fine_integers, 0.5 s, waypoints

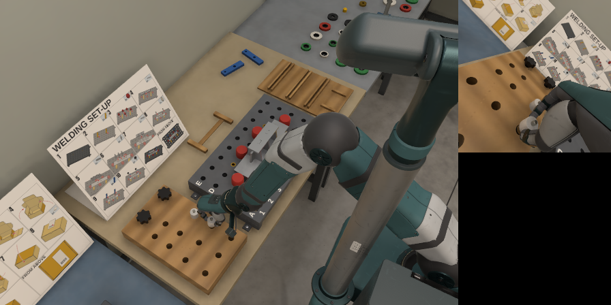R 57 547 899, 0 0 -100, 2 100 0, 9, tips 15 29 124, 16 64 125, 7 43 70. Base. Camera -454 210 2050, 52 29 -80, 48 -88 0
5651,54740,89919,-344,-31408,68,934,1530,2912,12409,1578,6367,12488,659,4325,7030,0,0,0

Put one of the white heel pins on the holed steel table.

13645,56277,95849,-2538,-31312,32,0,1622,4137,12109,1731,5252,12138,662,4329,6588,0,0,0
